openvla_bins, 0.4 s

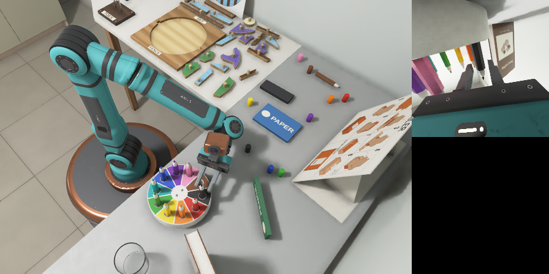R -7 159 1007, -39 84 -38, 92 33 -22, 34. Base. Camera 1027, -1 -54 -84

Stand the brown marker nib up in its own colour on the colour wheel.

166 79 142 153 119 119 79 128 128 128
